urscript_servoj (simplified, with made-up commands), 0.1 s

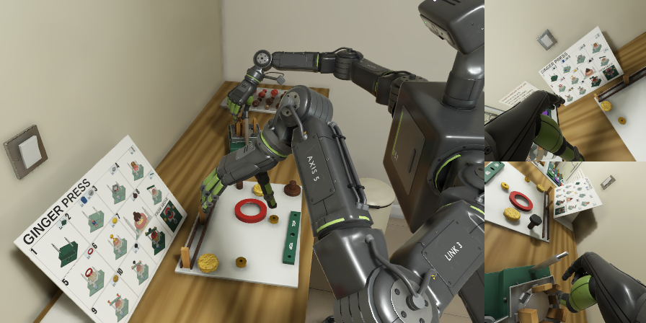R joints 86 72 -86 67 120 -63 -71, 529 -487 150, 16 -9 -98, 57 82 2, 11, tips 15 28 124, 15 66 126, 6 43 74, -10 40 66, -21 39 60. L joints 90 51 -59 121 71 -102 62, 449 195 307, 0 0 -100, -100 0 0, 96, tips 15 12 123, 21 -106 124, 4 -106 125, -13 -107 122, -28 -104 102. Torso joints 440. Base. Camera 385 726 736, 9 -84 -54, -99 -11 -1
right: servoj([1.4935, 1.2532, -1.5064, 1.1624, 2.0910, -1.1048, -1.2476])
right: rq_move(225)
right: set_thumb([0.015, 0.028, 0.124])
right: set_index([0.015, 0.066, 0.126])
right: set_middle([0.006, 0.043, 0.074])
right: set_ring([-0.010, 0.040, 0.066])
right: set_little([-0.021, 0.039, 0.060])
left: servoj([1.5656, 0.8918, -1.0216, 2.1141, 1.2393, -1.7805, 1.0775])
left: rq_move(0)
left: set_thumb([0.015, 0.012, 0.123])
left: set_index([0.021, -0.106, 0.124])
left: set_middle([0.004, -0.106, 0.125])
left: set_ring([-0.013, -0.107, 0.122])
left: set_little([-0.028, -0.104, 0.102])
set_torso([0.440])
set_base([0.000, 0.000, 0.0000])

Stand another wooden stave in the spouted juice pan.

right: servoj([1.5358, 1.2386, -1.5057, 1.2285, 2.0179, -1.0766, -1.0713])
right: set_thumb([0.015, 0.029, 0.124])
right: set_middle([0.006, 0.044, 0.074])
right: set_little([-0.021, 0.039, 0.059])
left: servoj([1.5646, 0.8929, -1.0216, 2.1137, 1.2389, -1.7791, 1.0764])
set_base([0.000, 0.000, 0.0001])
